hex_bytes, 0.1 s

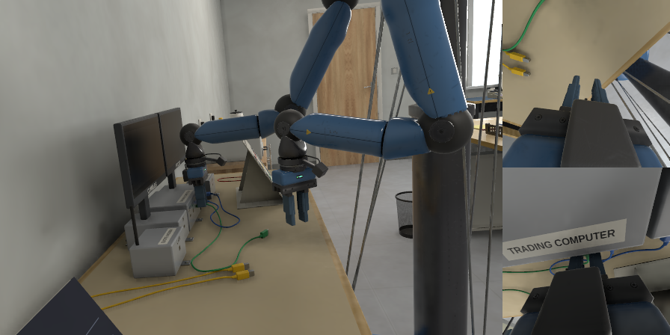R -194 358 1266, 3 100 0, 3 -1 100, 16. L 82 321 925, 0 100 3, 90 -1 44, 26. Base. Camera 411, -2 20 98, 100 9 0

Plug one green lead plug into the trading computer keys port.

80E8037FF800800800FFF800800800800800800BA2800800800
